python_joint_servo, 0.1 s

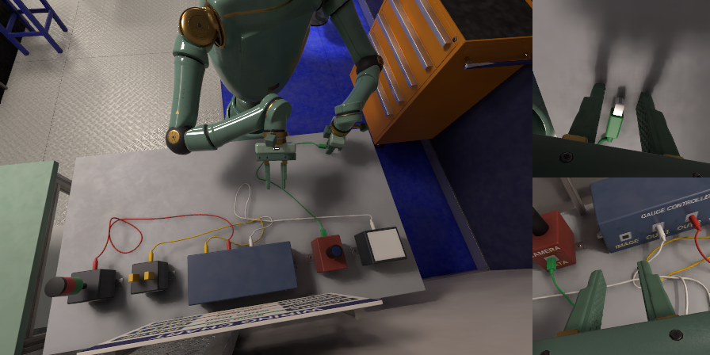R joints 64 41 -56 124 68 -144 -45, 555 -264 173, 71 -41 -57, -49 -87 0, 33. L joints 66 15 -65 91 103 -128 -22, 489 47 12, 0 -1 -100, 73 -68 1, 33. Torso joints 275. Base. Camera 744 -452 840, -31 24 -92, 54 84 4
right.servo_j([1.113, 0.721, -0.984, 2.172, 1.193, -2.505, -0.784])
right.gripper.move(0.033)
left.servo_j([1.156, 0.259, -1.142, 1.582, 1.794, -2.238, -0.386])
left.gripper.move(0.033)
torso.move(0.275)
base.move(0.000, 0.000, 0.000)

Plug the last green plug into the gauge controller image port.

left.servo_j([1.159, 0.259, -1.143, 1.581, 1.798, -2.239, -0.384])
left.gripper.move(0.000)
